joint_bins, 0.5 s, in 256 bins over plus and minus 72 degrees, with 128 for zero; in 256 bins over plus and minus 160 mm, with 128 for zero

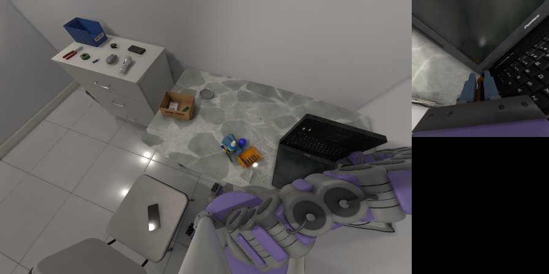R joints 14 20 17 14 -6 16 -18, 601 -341 61, 23 3 -97, 39 91 13, 19. Torso joints 17. Base. Camera 25 173 796, 38 24 -89, 54 -84 0

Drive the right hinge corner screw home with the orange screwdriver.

132 129 125 127 131 129 50 0 128 128 128 128
